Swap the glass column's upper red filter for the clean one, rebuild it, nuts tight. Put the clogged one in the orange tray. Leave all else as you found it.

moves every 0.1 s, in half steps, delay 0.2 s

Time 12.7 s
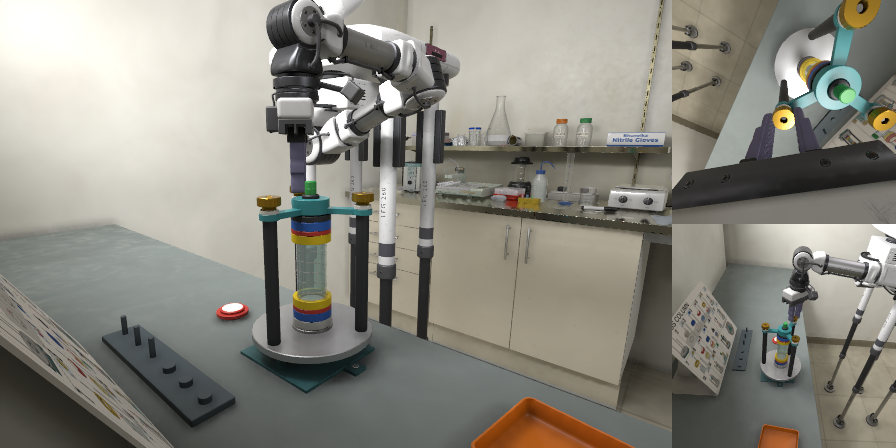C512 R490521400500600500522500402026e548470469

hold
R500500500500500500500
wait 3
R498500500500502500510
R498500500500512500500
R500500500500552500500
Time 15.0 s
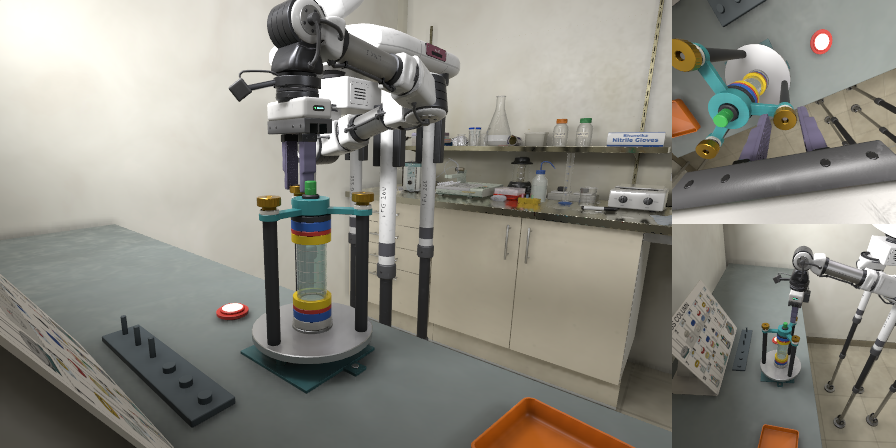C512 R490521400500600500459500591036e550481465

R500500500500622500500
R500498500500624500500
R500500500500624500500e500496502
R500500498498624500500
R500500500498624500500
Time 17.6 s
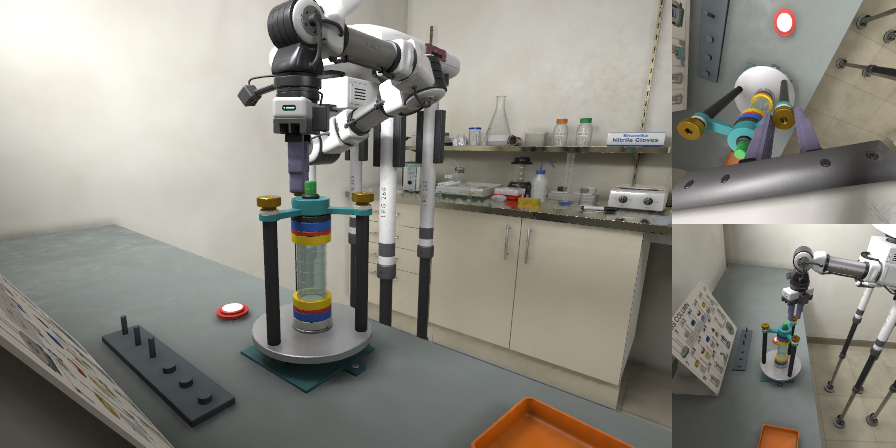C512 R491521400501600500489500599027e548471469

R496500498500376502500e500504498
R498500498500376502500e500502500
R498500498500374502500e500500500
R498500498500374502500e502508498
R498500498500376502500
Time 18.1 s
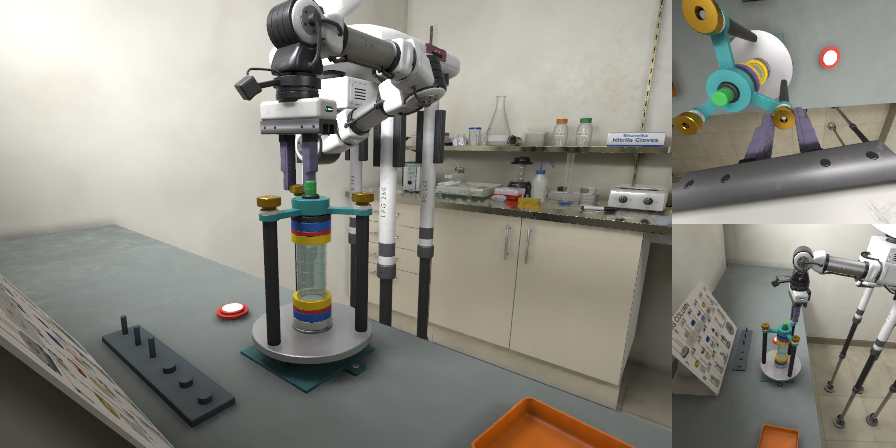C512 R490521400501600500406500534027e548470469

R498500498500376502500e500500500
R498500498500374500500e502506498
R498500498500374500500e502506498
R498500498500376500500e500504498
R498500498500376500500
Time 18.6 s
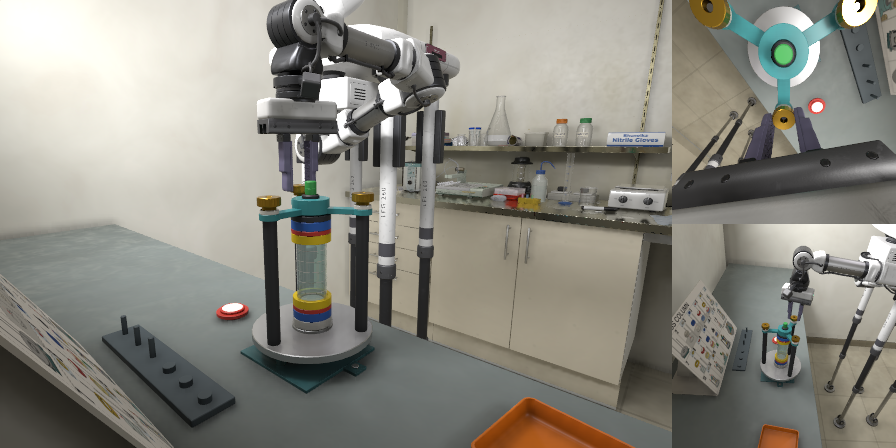C512 R490521400500600501429501430027e548471468

R498500498500374500500e500500500
R500500498500382500500e500504498
R498500498500424500500
hold
hold
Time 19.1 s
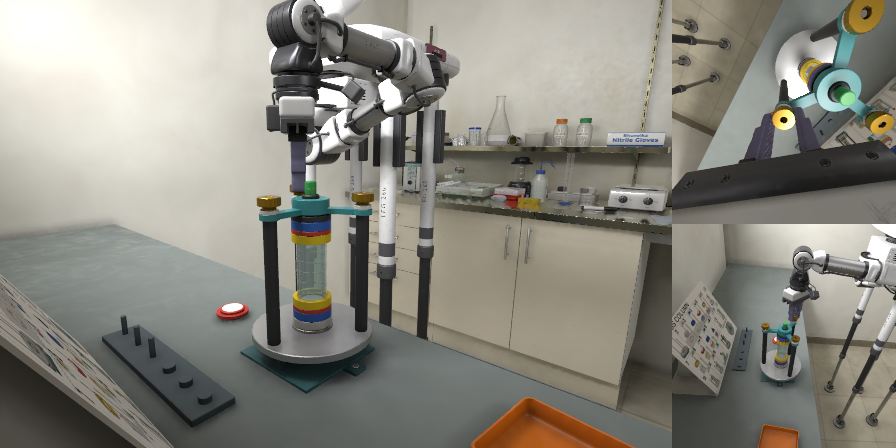C512 R490521400500600500527500404027e548470469

hold
R500500500500500500500
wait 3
R498500500500502500510
R498500500500510500509
R498500500500552502500
R500500498500596502500
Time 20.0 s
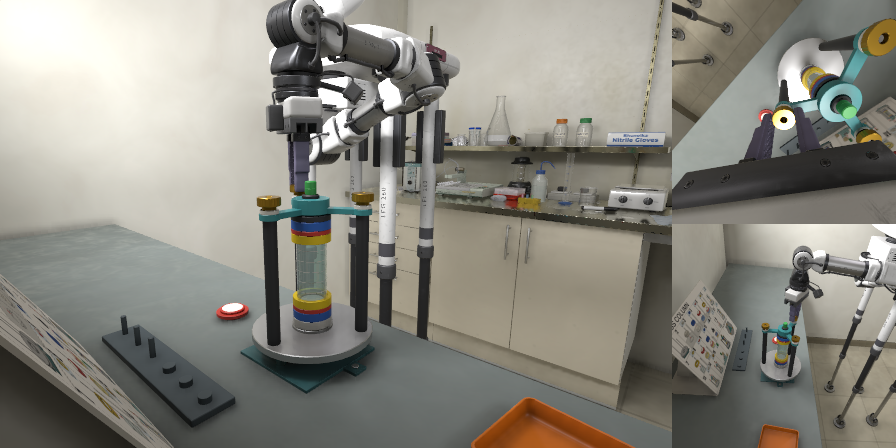C512 R490521400501600500531500405027e548470469

R502500498498620500500
R502500500498624500500
R500500500498624500500
R500500500500624498500
R500500500500626498500
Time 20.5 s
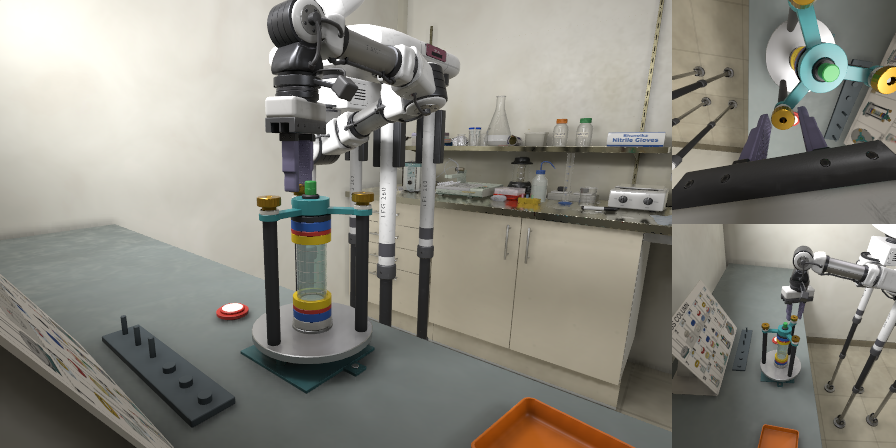C512 R490521400500600500446500416036e549477467

R500500500500626500500
R500500500500624500500e502500502
R500500500500624500500
R500500500498624500500
R500502500500626500500e502498502
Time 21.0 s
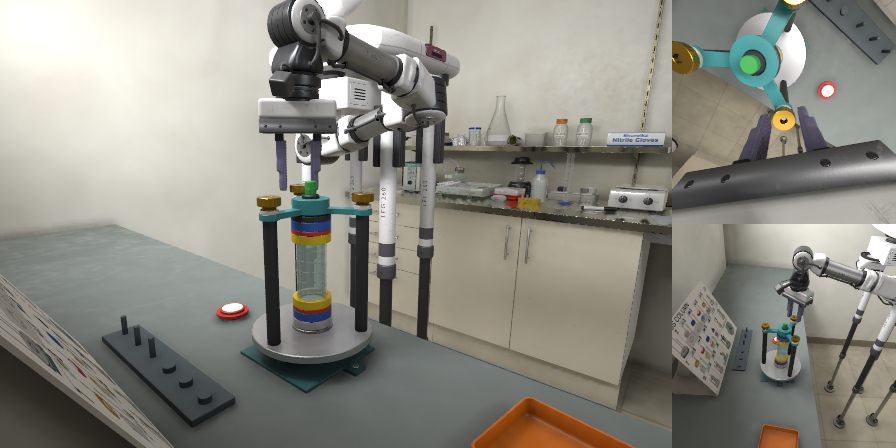C512 R490521400500600500401500512036e549480465

R500500500500626500500
R500498500500624500500
R500502500500624500500e500496502
R500500500498624500500
R500498500498624500500
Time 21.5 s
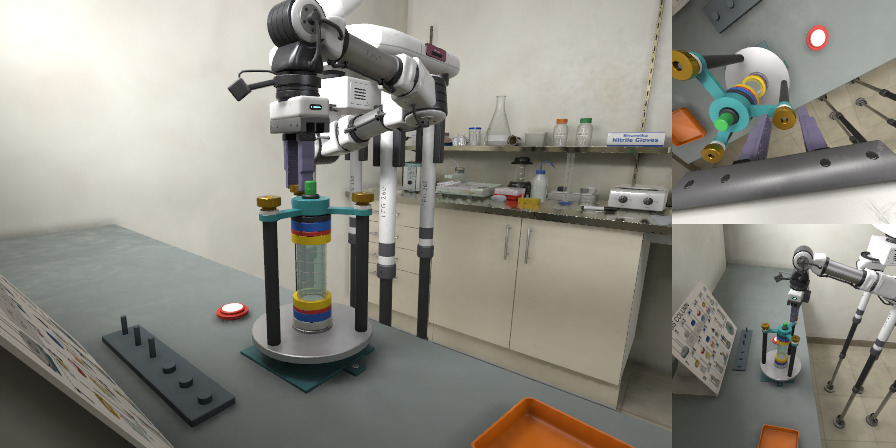C512 R490521400500600500467500595036e549481465

R500500500500626500500e500496502
R500500498500626500500e498490502
R500498500500624500500
R500500502500624500500e500506498
R500502500498624498500e498488502
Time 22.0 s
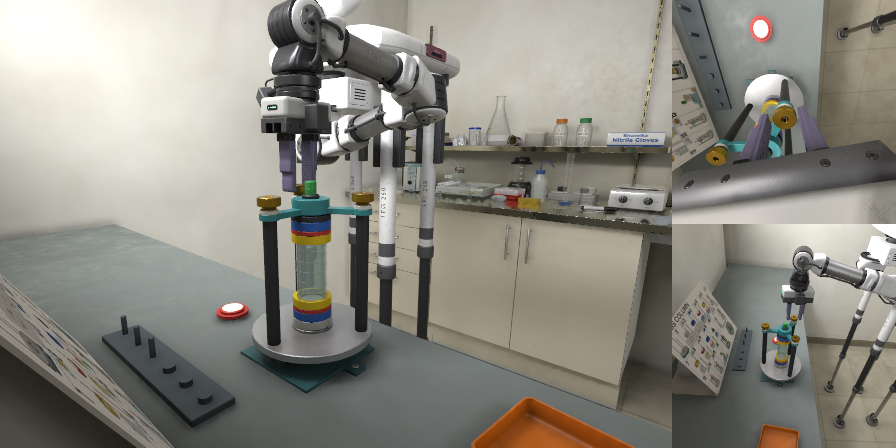C512 R490521400500600500571500571036e549481465

R500500500498624500500
R500500500500618500483
R500502500500576500500
hold
R500500500500504500500
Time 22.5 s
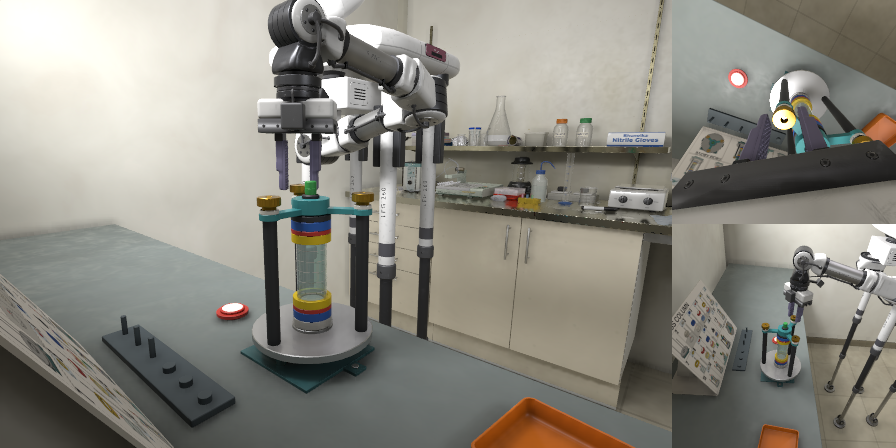C512 R490521400500600500596500472036e549483465

hold
hold
R500498500500492500500
R500498500500450500500
R500498500500404500500
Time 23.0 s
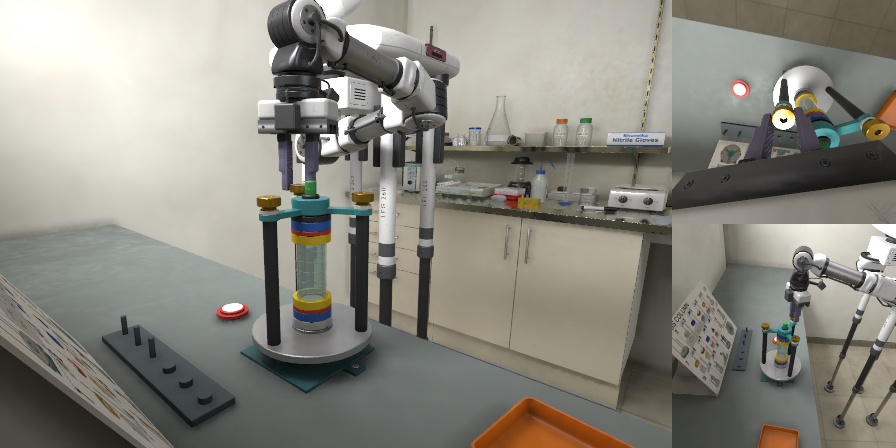C512 R490521400500600500595500469028e549483465

R500498500500380500500
R500498502502376500500
R498498502502376500500
R498498500502376500500e495468510
R498498500500376500500
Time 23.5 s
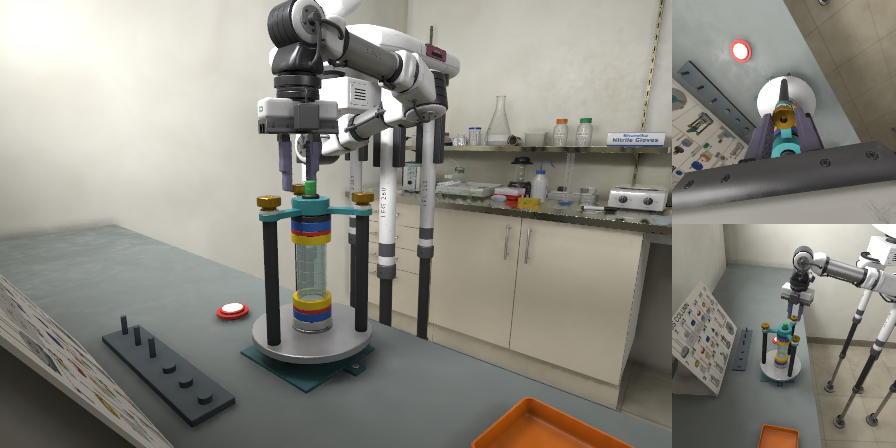C512 R491521400500600500578500563028e549477466

R496498500500376500500
R496498500500374500500e494478505
R496498500500374502500e498492502
R496498500500376502500
R496498498500376502500e500504498
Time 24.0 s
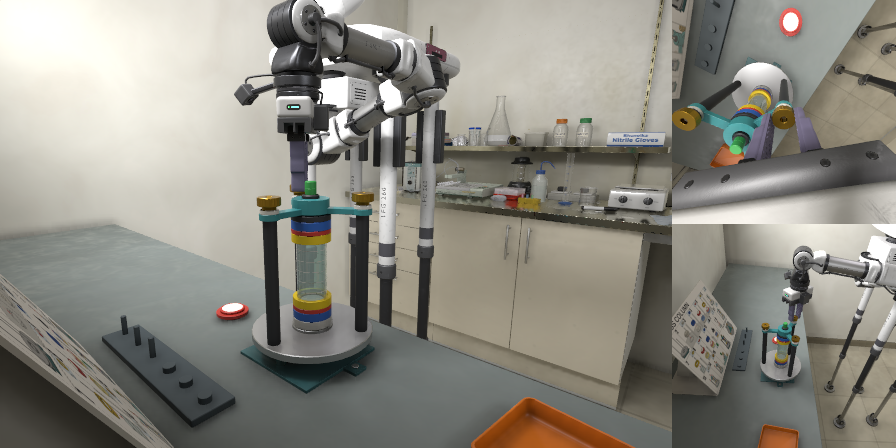C512 R491521400501600500478500597028e548471469

R496498498500374502500
R496498498500374502500e502512496
R496498498500376502500
R496498498500376502500e502508498
R498498496500374502500e502506498
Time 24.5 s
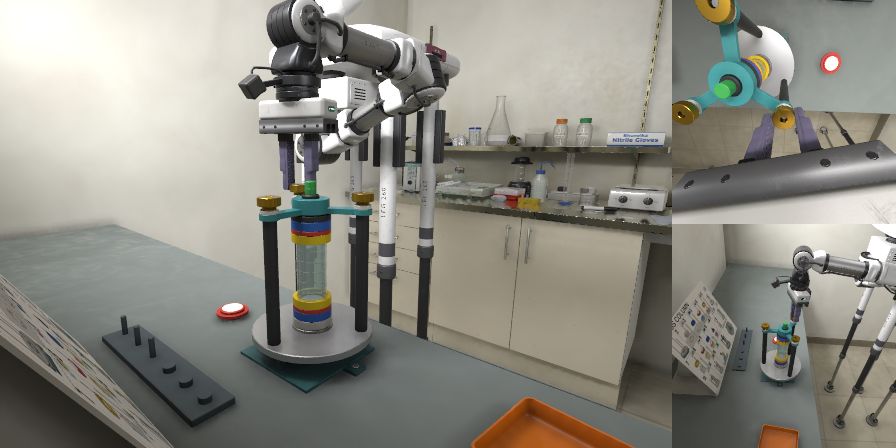C512 R491521400501600501403501523028e548471469

R498498496500374502500
R498498496498376502500e500500500
R498498496498376500500
R498498498498374500500e502508498
R500498498498374500500e504506500
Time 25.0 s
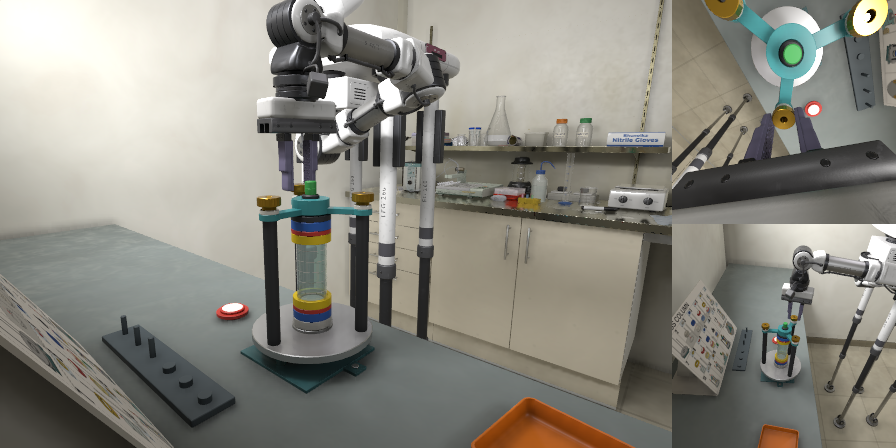C512 R490521400500600501436501423028e548470469

R500498498500374500500
R500498498500384500500e500496502
R500498498500424500500e502510496
hold
hold
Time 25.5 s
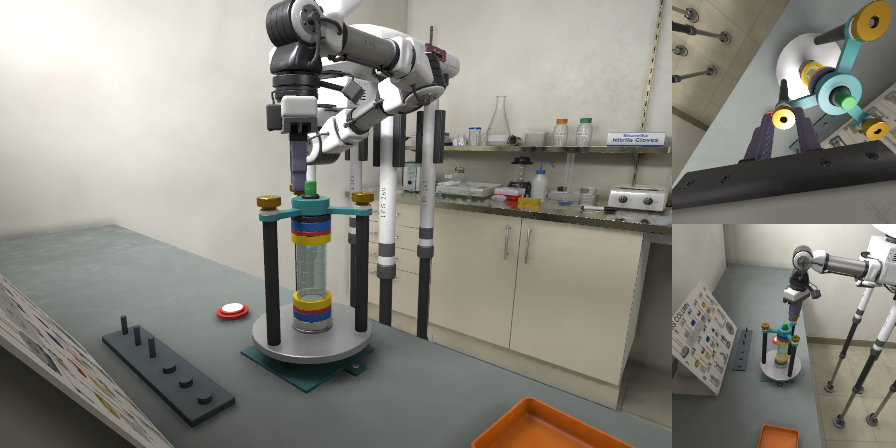C512 R490521400500600501529500404028e548471468

hold
R500498500500500500510
R500498500500510500508
R500498500498552500500
R500498500498596500500
R502502500500618500500
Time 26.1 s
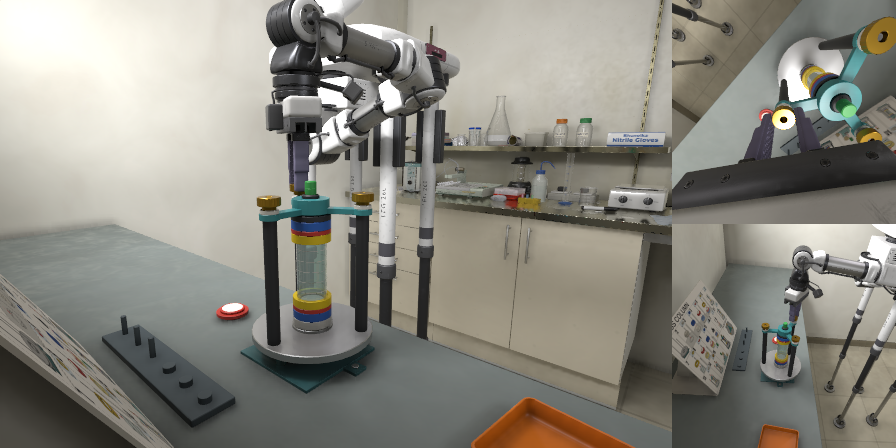C512 R490521400500600500526500403036e548472468

R500502500500624500500
R500502500500626500500
R500500500500626500500
R500500500500624500500
R500500500498624500500e502506500
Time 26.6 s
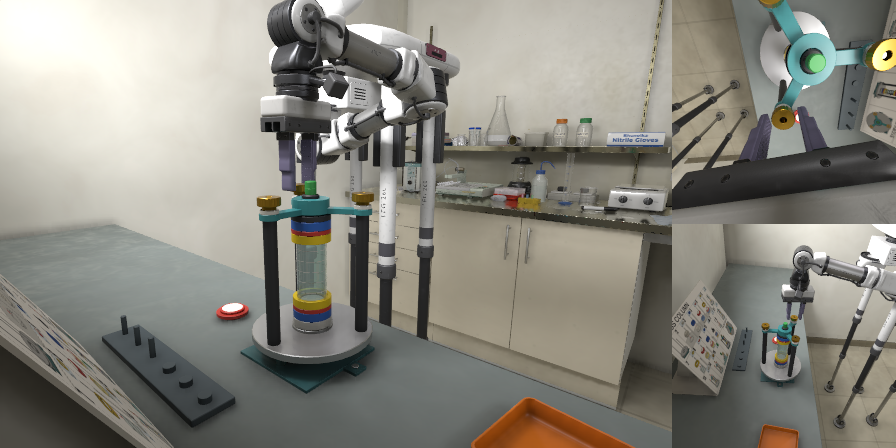C512 R490521400500600500428500431036e549479466

R500500500498624500500
R500500500500624498500
R500500500500626498500e498492502
R500500500500626500500
R502498500500624500500
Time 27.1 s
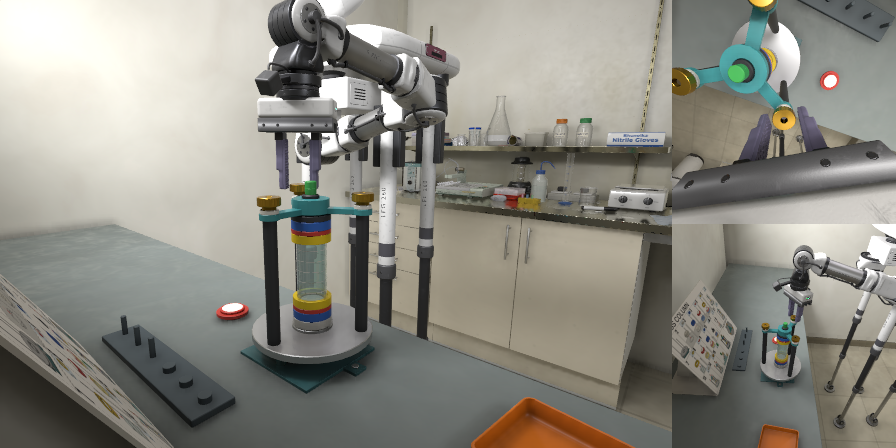C512 R490521400500600500406500534036e549481465

R500500500500624500500e500494502
R498500498498624500500
R500500500498626500500
R500502502500626500500e500498500
R500500500500624500500e500488504
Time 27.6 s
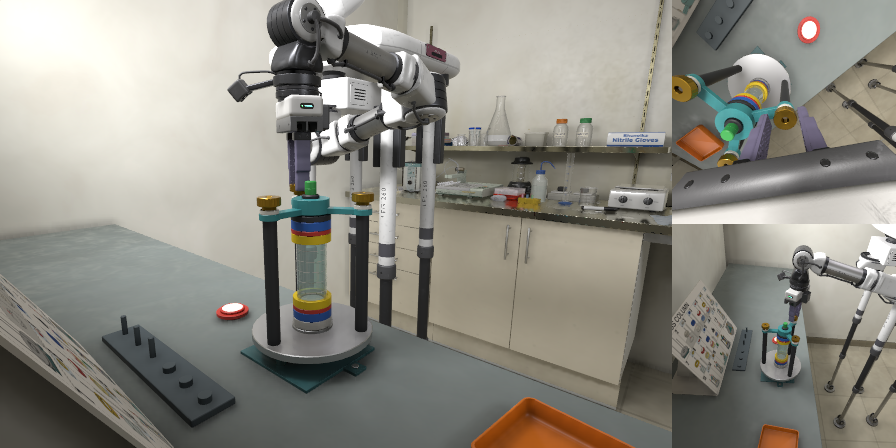C512 R490521400500600500489500599036e549481465

R500498500500624500500
R500500500500626500500e498502498
R500502500500626500500e500492502
R500500500498624500500
R500500500498624500500
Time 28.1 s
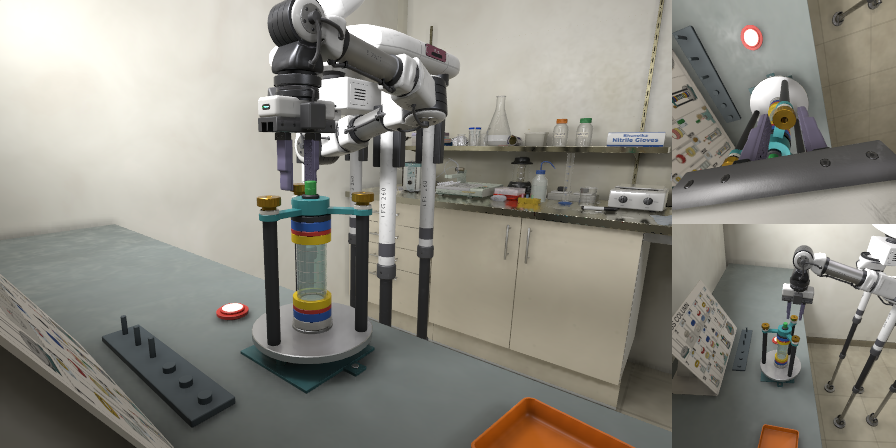C512 R490521400500600500585500553036e549480466

R500500500500616498483
R500500500500576498500
hold
hold
hold
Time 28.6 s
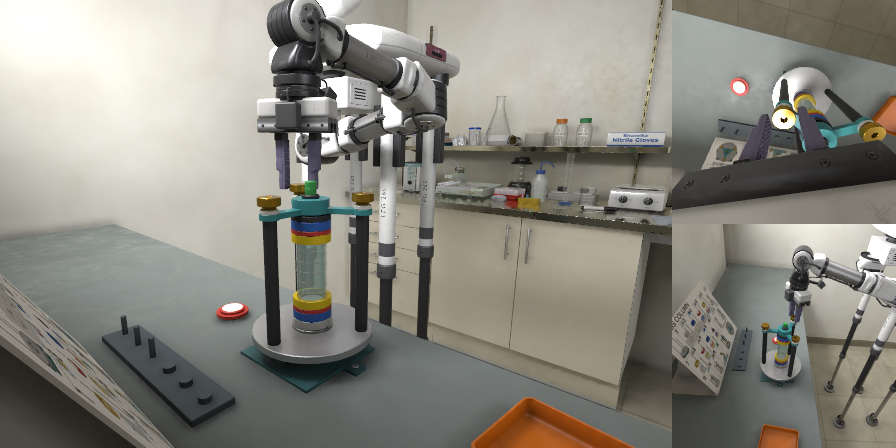C512 R490521400500600500594500467034e549484464

R500500500500500500500
R500498500500492500500
R500498500500450500500
R500498500500404500500
R500498500500380500500
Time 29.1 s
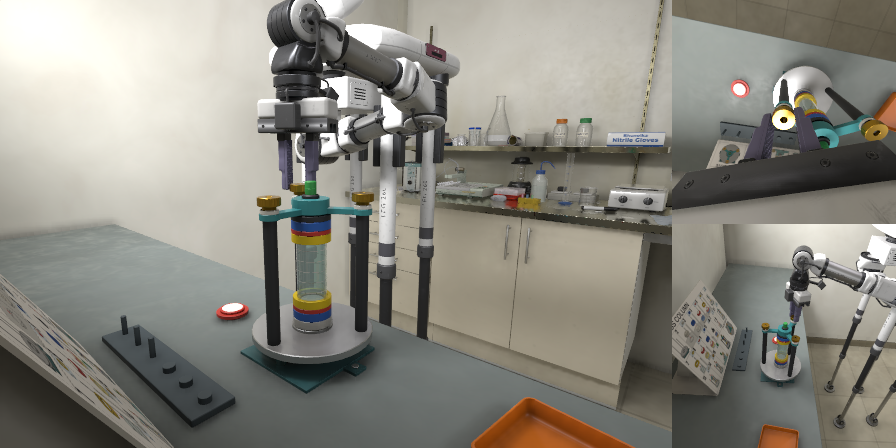C512 R490521400500600500598500480028e549483464

R500498500500376500500
R498498500500376500500
R498498500500376502500
R498498500500376502500e495466512
R498498500500376500500
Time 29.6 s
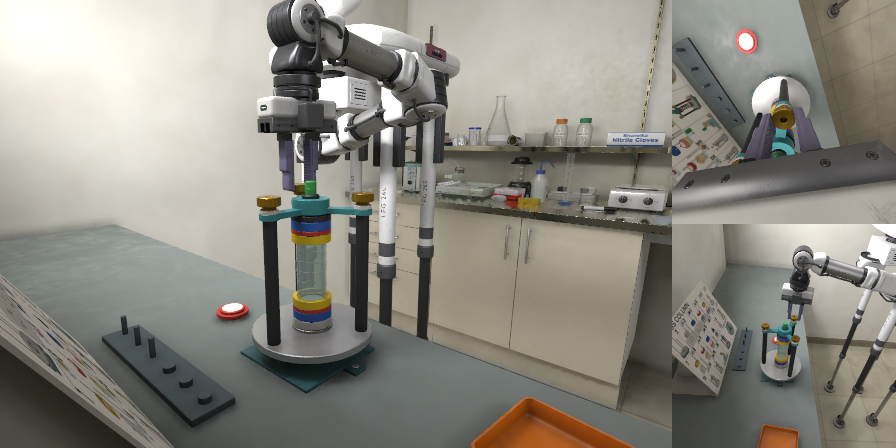C512 R490521400500600500563500578028e549477466

R498498500500374500500
R498498500500374502500e498486504
R498498500500376502500e500498500
R496498498500376502500e498498500
R496498498500374502500e500504498
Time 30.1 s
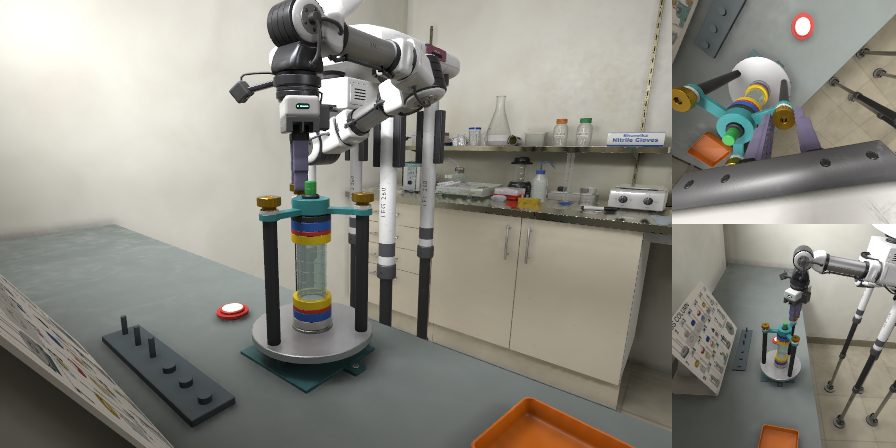C512 R491521400500600500458500591028e548471469

R496498498500374502500
R498498498500376502500e502506498
R498498498500376502500
R498498498500374502500e500502500
R498498498500374502500e500504498
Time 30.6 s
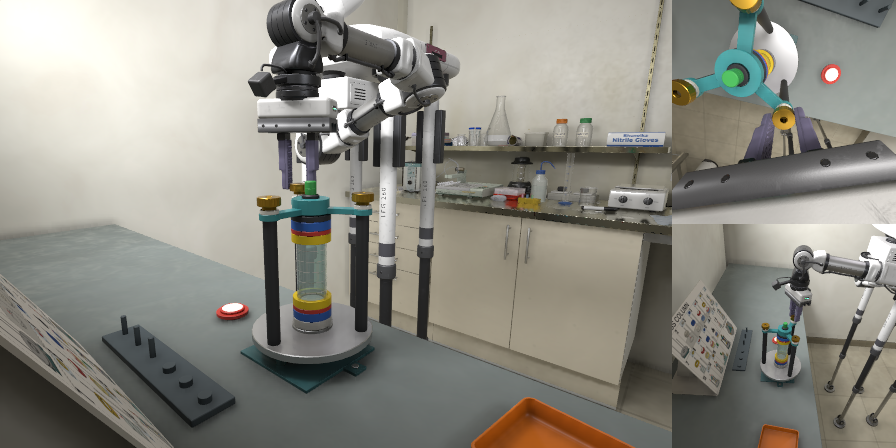C512 R490521400501600500400501502028e548470469

R498498498500376502500e500502498
R498498498500376502500e502506498
R498498498500374500500
R498498498500374500500e502508498
R498498498498374500500
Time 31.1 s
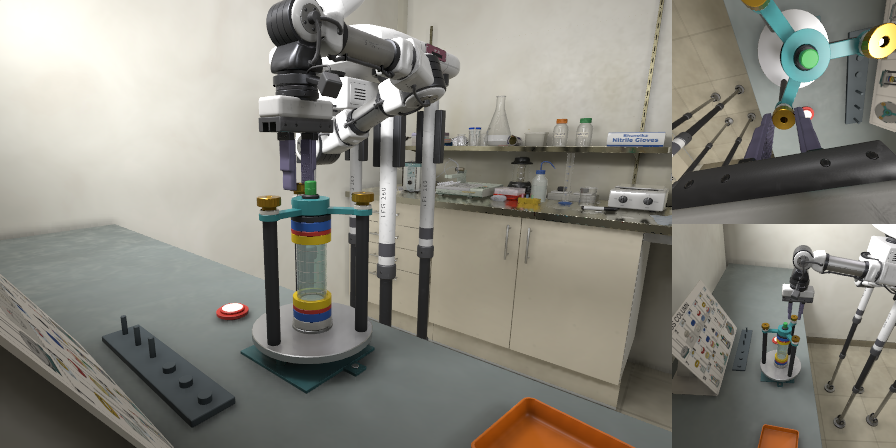C512 R490521400500600501455501411028e548470469

R500498498500384500500e499490506
R500498498500426502500
R500498498500470500500
hold
hold
